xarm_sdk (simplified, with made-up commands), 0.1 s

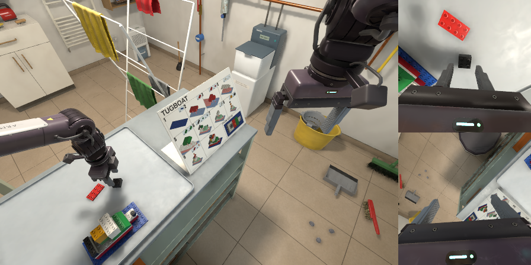R 387 -217 424, 0 0 -100, 0 100 0, 110. L 486 310 67, 0 0 -100, 100 2 0, 45. Base. Camera 134 -2 704, 66 -3 -75, -4 -100 0
right.set_servo_cartesian([386.7, -216.6, 424.2, -180.0, -0.1, 180.0])
right.set_gripper_position(850)
left.set_servo_cartesian([485.8, 310.1, 67.1, 180.0, -0.2, 91.2])
left.set_gripper_position(351)
base.move(0.0, 0.0, 0.0)

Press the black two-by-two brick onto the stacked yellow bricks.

right.set_servo_cartesian([386.7, -216.6, 424.1, -179.9, -0.1, 180.0])
left.set_servo_cartesian([485.9, 309.5, 61.2, 180.0, -0.2, 91.3])
base.move(0.0, -0.1, 0.0)
